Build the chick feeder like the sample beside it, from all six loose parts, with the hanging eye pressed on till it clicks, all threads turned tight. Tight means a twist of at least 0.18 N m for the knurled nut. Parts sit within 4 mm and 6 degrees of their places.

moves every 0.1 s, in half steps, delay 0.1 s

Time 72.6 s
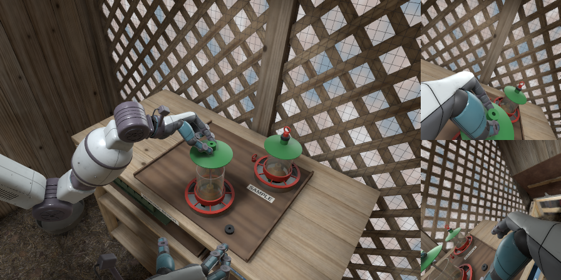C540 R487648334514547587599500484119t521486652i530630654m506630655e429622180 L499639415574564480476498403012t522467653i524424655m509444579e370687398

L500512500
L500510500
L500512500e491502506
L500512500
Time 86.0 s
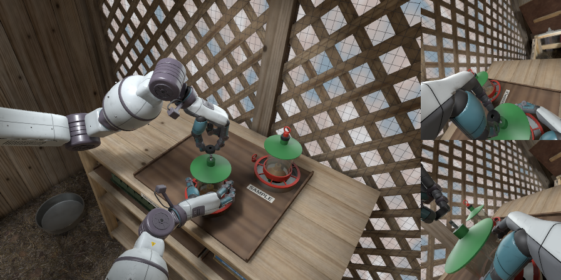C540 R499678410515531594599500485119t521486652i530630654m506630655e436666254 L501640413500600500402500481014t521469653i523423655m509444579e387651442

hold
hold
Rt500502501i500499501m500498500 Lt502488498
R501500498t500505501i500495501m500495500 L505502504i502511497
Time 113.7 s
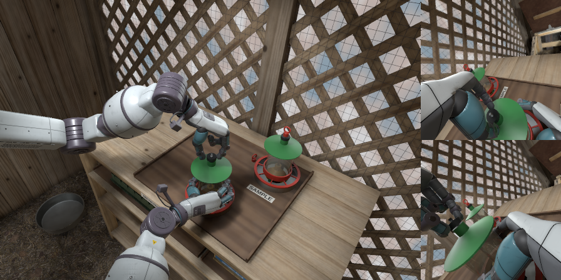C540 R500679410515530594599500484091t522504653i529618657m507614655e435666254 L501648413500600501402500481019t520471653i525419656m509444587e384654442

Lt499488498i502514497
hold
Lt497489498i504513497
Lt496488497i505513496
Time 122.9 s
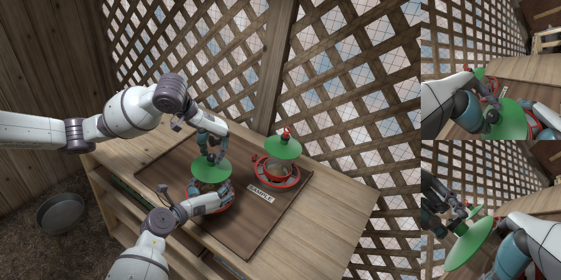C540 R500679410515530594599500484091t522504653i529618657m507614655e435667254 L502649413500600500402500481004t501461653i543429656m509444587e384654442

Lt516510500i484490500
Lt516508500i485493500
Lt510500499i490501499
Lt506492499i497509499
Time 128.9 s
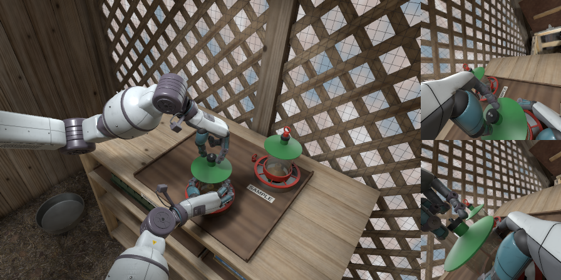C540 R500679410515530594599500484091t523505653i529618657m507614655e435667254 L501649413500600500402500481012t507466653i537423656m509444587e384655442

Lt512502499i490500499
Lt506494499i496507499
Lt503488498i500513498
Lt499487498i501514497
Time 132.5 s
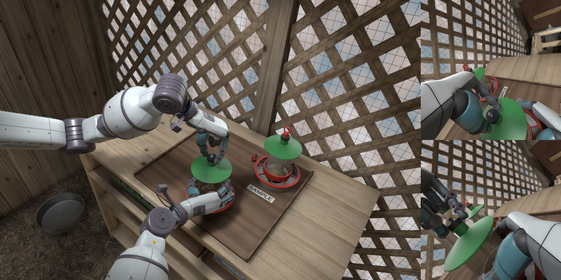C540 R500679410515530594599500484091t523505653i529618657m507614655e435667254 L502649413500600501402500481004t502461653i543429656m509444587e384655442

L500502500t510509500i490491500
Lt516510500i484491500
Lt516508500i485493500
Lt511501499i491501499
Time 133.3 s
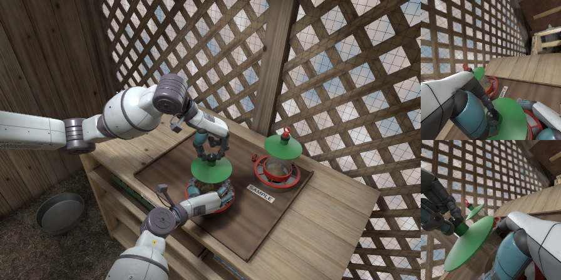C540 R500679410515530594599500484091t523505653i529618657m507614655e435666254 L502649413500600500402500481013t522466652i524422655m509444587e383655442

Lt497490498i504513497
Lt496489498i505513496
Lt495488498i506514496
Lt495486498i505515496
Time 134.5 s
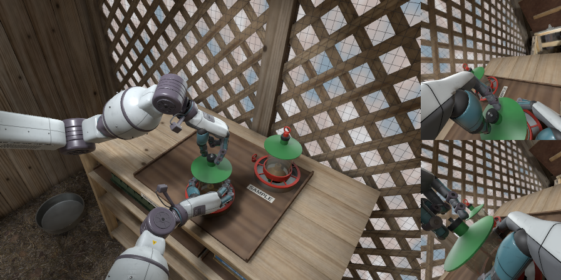C540 R500679410515530594599500484091t523505653i529618657m507614655e435667254 L501649413500600500402500481005t501461653i543428656m509444587e383655442

Lt515510500i487490500
Lt517509500i484492500
Lt513504499i488498499
Lt507495499i494506499
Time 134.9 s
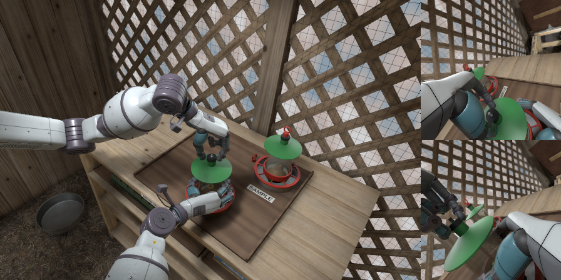C540 R500679410515530594599500484091t523505653i529618657m507614655e435666254 L501649413500600500402500481019t519471653i526419656m509444587e383655442

L502502501t503488498i499512498
Lt502487498i501514498
Lt498489498i502514497
Lt497489498i503513497
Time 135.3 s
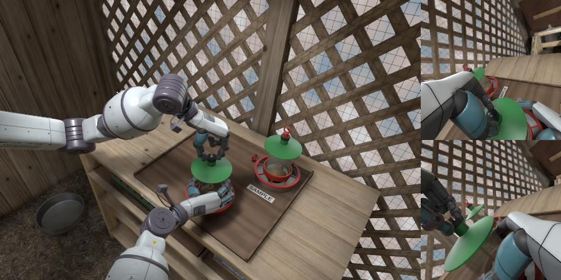C540 R500679410515530594599500484091t523505653i529618657m507614655e435666254 L502649413500600500402500481014t521467653i524422656m509444587e383655442

Lt496488498i504514496
Lt495487498i505514496
Lt495486498i506515496
Rt496510500m500491499 Lt494484498i505516496
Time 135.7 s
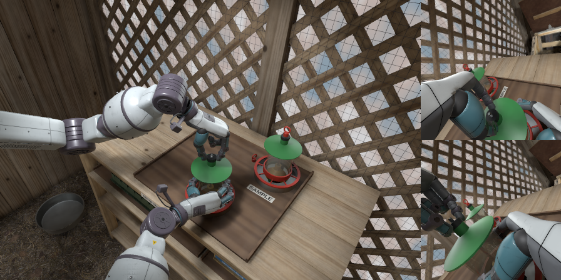C540 R500679410515530594599500484091t523505653i529618657m507614655e435666254 L502649413500600500402500481012t516466653i531423656m509444587e383655442

Lt496484498i504516496
Lt498484498i501516496
Lt500485498i499515496
Lt493497499i503502500
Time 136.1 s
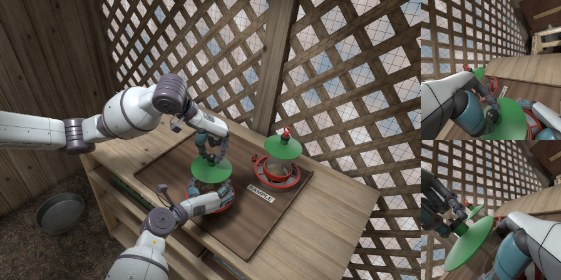C540 R500679410515530594599500484091t522505653i529618657m507614655e435666254 L501649413500600500402500481004t509462654i539430656m509444587e384655441

Lt491500499i504499500
Lt493501499i503497500
Lt502506500i497493500
Lt511509500i489490500
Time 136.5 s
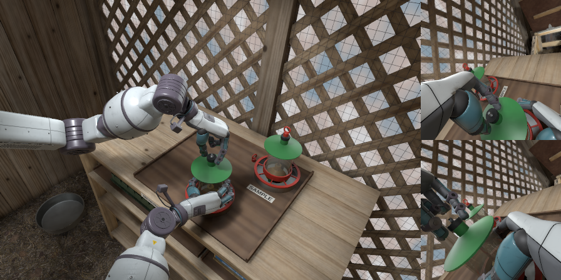C540 R500679410515530594599500484091t522505653i529618657m507614655e435667254 L502649414500600500402500481005t502462653i543429655m509444587e383655442

Lt517509500i484491500
Lt515505500i486495500
Lt509499499i492503499
Rt497511500i500499500m499491499 Lt504491498i497510498
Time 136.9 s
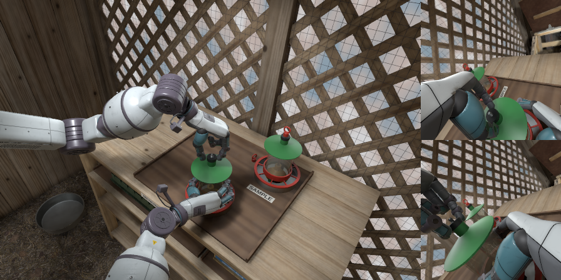C540 R500679410515530594599500484091t522505653i529618657m507614655e435666254 L502649414500600501402500481018t520470653i525419655m509444587e383655442

Lt502487498i500514498
Lt499489498i502514497
Lt498489498i503513497
Lt497489498i504513497
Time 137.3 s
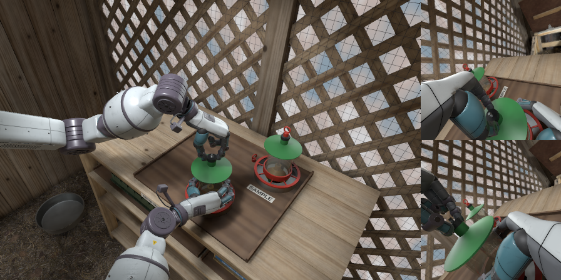C540 R500679410515530594599500484090t522505653i529617657m507614654e435666254 L502649413500600500402500481014t520467653i524422656m509444587e383655442

Lt496488498i505514496
Lt495487498i506515496
Lt494486498i505516496
Lt494485498i504516496
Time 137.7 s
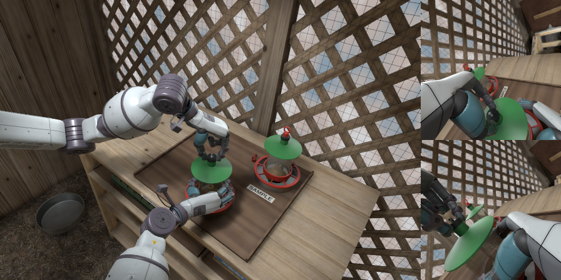C540 R500679410515530594599500484090t522505653i529617657m507614654e435666254 L502649414500600501402500481011t517465653i531423656m509444587e383655442

Lt495484498i502516496
Li500516496
Lt499489499i499512497
Lt496494499i501507498
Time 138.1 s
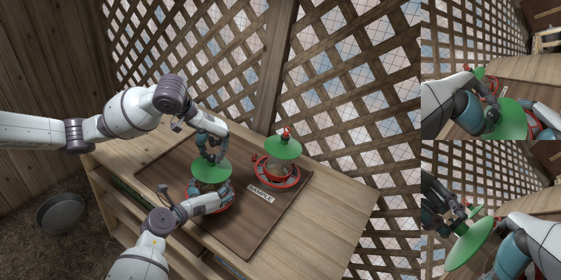C540 R500679410515530594599500484090t522505653i529617657m507614654e435666254 L502649414500600501402500480005t510462654i540428656m509444587e383655442

Lt491499499i503501499
Lt492501499i503499500
Lt499505499i498494500
Lt509509500i491491500
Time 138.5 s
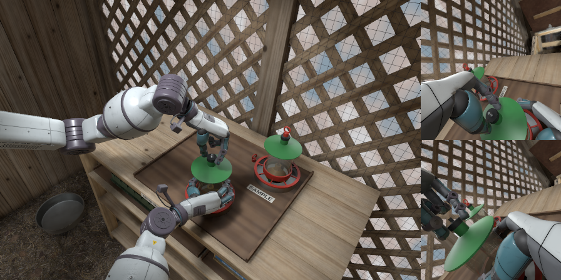C540 R500679410515530594599500484090t522505653i529617657m507614654e435666254 L502649413500600501402500481006t502462653i543427656m509444587e383655442

Lt516510500i484491500
Lt516508500i485494500
Lt499498500i500499500m500500501
Lt504498500i496496499m500501505
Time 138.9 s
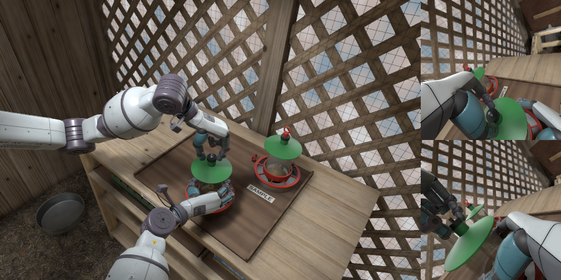C540 R500679410515530594599500484090t522505653i529617657m507614654e435666254 L502649413500600500402500481020t519472654i527418656m509444587e383655442

Li496496499
Li493496499m500501504
hold
Lt501496500i499502500
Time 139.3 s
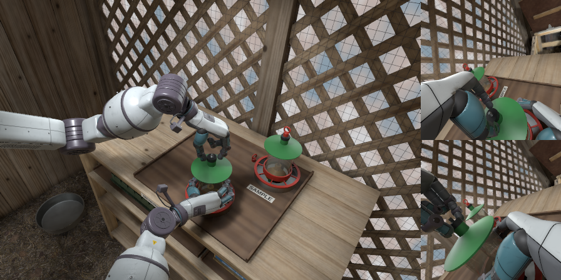C540 R500679410515530594599500484090t522505653i529617657m507614654e435666254 L502649414500600500402500481018t521469654i523415655m509445592e383655442

Lt501493500i500504500
Lt500497500i500504500
Lt500499499i500505500
Li500505500
Lt501493498i501504499
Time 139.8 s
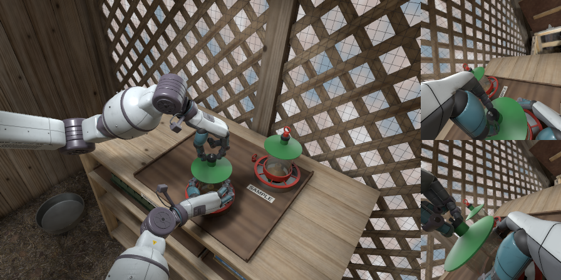C540 R500679410515530594599500484090t522505653i529617656m507614654e435666254 L502649414500600501402500481014t521467653i523420655m509445593e383655442

Lt502480496i502514496m500500497
Lt503470491i504524491m500501496
L501500498498502499500t504467489i505527490
L503500500498512499500t503468489i505528489m500500496
L503500500500524500500m500500496
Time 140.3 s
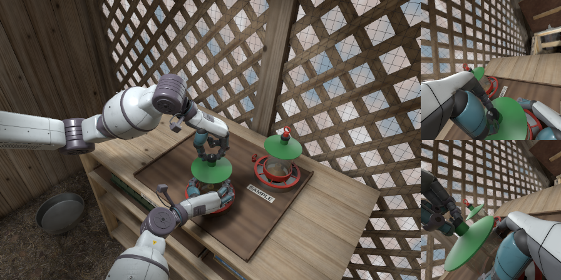C540 R500679410515530594599500484090t522505653i529617656m507614654e435666254 L501649414500600500401500484011t522464653i524421655m509446588e383655442

L501500498500530500500m500500496
L501500498500530500500m500500496
L501500498497530500500
L501500498497530500500t500469489m500500496
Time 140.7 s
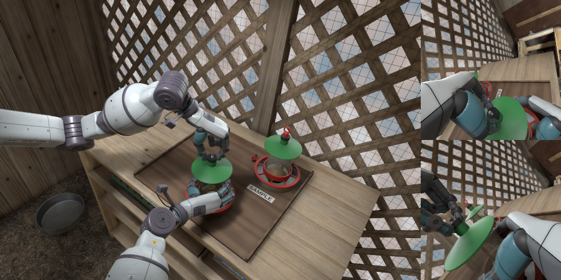C540 R500679410516531594599500484090t522505653i529617656m506614654e435666254 L502649414500600501400500501011t524464653i523420655m509446584e382653444

L501500498500524500500
L501500498500516500500m500499497
L500500497500512500500
L500500497498510499500
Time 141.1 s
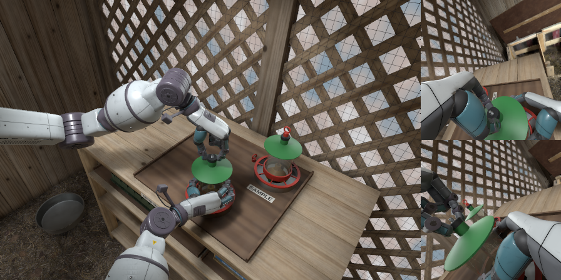C540 R500679410516531594599500484090t522505653i529617656m506614654e435667254 L502649414500600501401500516011t525464653i523420655m509445580e381652446

L501500498500510500500t497470489m500499499
L501500498499512502500
Rt496510500i501499500 L501500496499512502500
L501500496500512500500
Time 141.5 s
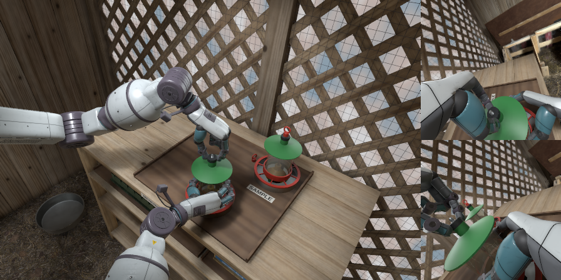C540 R500679410516531594599500484090t522505653i529617656m506614654e435667254 L502649414500600500403500523011t524463653i523420655m509444579e381651446

L501500496500512500500t497471490i505530489
L500500497500512500500
R500500500500500500500 L500500500500498500500
hold
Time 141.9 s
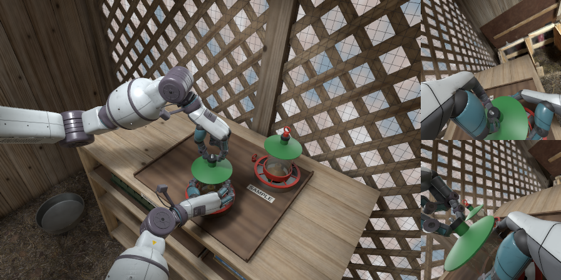C540 R500679409516531594599500483090t522505653i530617656m506614654e435667254 L502649414501600501404500528010t524463653i523420655m509444579e381650447

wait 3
Lt499474492i505529489
Lt496484496i503515496m500502506
Lt496501501i502494503m498502530
Lt496532503i503468503m497477562
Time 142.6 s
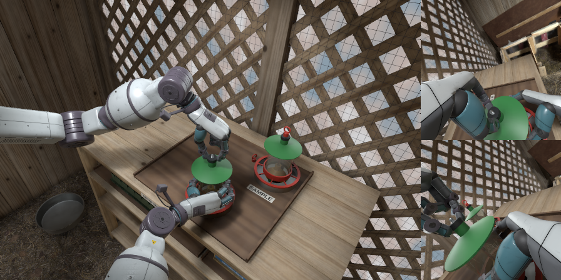C540 R500678409516531594599500483090t521505653i530617656m506614654e435667254 L502649414501600501403500525010t523463653i523419655m509446582e381651447

Lt498540501i506457500m498440567
Lt501544497i507470499m501426543
Li508480496
Li505490497m502475500
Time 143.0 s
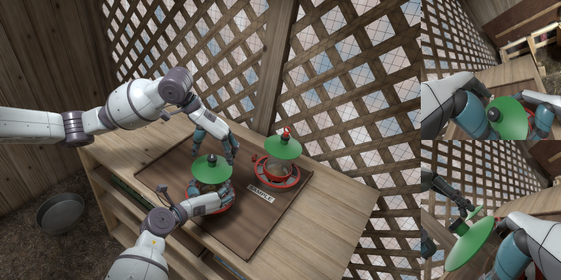C540 R500678409516531594599500483090t521505653i530617656m506614654e435667254 L502649414501600501403500526103t521506654i530380656m507384655e381651447

Lm501492499
Rt498511500m500490500
Lt500501500
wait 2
Le492474527
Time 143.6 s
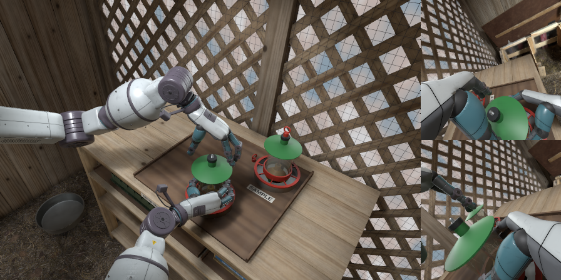C540 R500678409516531594599500483090t521505653i530617656m506614654e435667254 L502649414501600501403500526119t521514652i533374655m509370654e381651447

Le485450549
Le481436558
Le483438552
Le485436549
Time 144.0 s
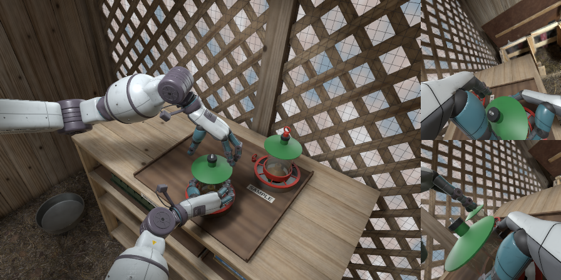C540 R500678409516531594599500483090t521505653i530617656m506614654e435666254 L502649414501600501403500526119t521514652i533374655m509370654e378639457

L500502500e486436545
Le489436542
Le489436537
L499502502e492438534
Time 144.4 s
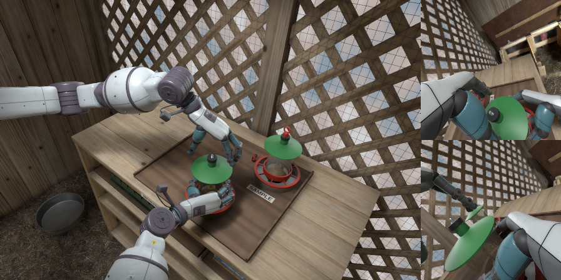C540 R500678409516531594599500483090t522505653i530617656m506614654e435667254 L502650414500600501403500526119t521514652i533374655m509370654e376626465

Le493444530
hold
hold
Rt499510501i499500501m501490500
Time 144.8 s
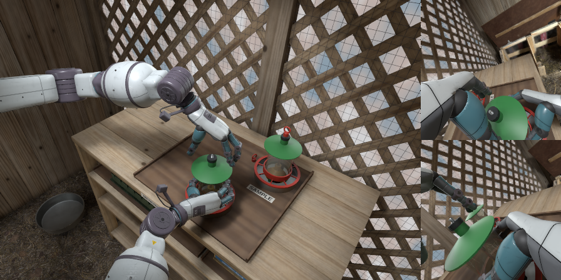C540 R500678409516531594599500483090t521505653i530617656m506614654e435667254 L502649414501600501403500526119t521514652i533374655m509370654e375619469

hold
hold
L502476501t500497501i500499500m500502500
L502454504500496500500t500493502i500503500m500505500
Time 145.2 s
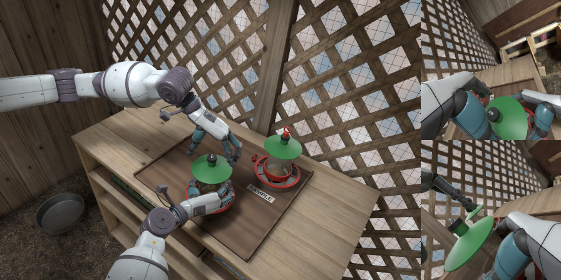C540 R500678409516531594599500483091t522504654i530619657m507613654e435667254 L502649414501600501403500526119t521514652i533374655m509370654e375619469

L512442514498488499500t500490501i500506499m500509500
L523454530496480499500t500489500i500509499m500510500
L538470549496472499500t500490499i500509499m500511500e515484496
L547490561496466499500t500490500i500510500m500511500e516490495
